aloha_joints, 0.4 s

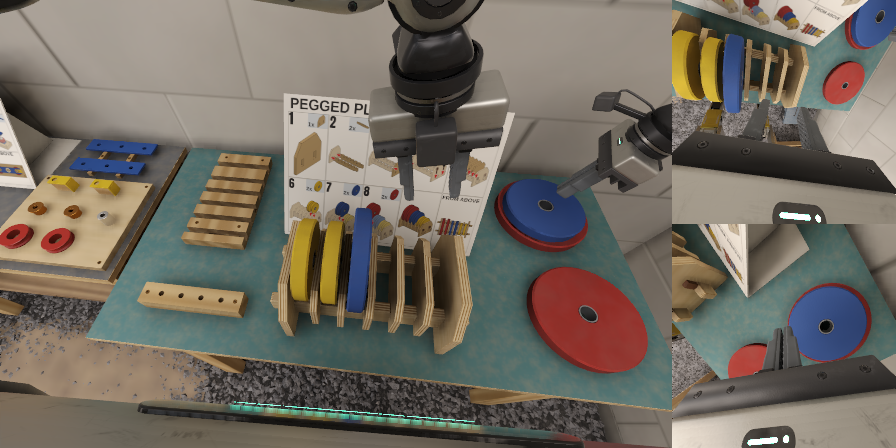R joints 59 61 -63 71 93 -79 -59, 495 -394 176, 7 30 -95, 90 -42 -6, 2. L joints 104 8 -96 101 104 -70 89, 348 -91 324, -1 -24 -97, -5 -97 24, 40. Torso joints 468. Base. Head 4 56. Camera 111 5 588, 56 4 -83, 7 -100 0
[1.820, 0.148, -1.669, 1.768, 1.807, -1.220, 1.547, 0.36, 1.030, 1.056, -1.098, 1.234, 1.626, -1.373, -1.038, 0.02, 0.468, 0.000, 0.000, 0.000, 0.069, 0.979]

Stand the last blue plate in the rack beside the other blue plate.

[1.820, 0.147, -1.669, 1.767, 1.808, -1.221, 1.546, 0.36, 1.026, 0.966, -1.161, 1.123, 1.476, -1.347, -1.097, 0.66, 0.468, 0.000, 0.000, 0.000, 0.069, 0.977]
